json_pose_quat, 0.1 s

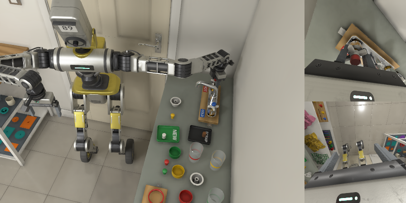R 388 -111 258, 0 0 -100, 0 -100 0, 110. L -27 731 73, 0 0 -100, 97 26 0, 41. Camera 1116 371 1190, -66 -1 -75, -3 100 2
{"right": {"position": [0.388, -0.111, 0.258], "rotation": [0.000, -1.000, 0.001, 0.001], "gripper": 0.110}, "left": {"position": [-0.027, 0.731, 0.073], "rotation": [0.001, 0.608, 0.794, -0.001], "gripper": 0.041}}

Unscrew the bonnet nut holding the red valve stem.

{"left": {"position": [-0.027, 0.731, 0.072], "rotation": [0.001, 0.612, 0.791, -0.001], "gripper": 0.066}}
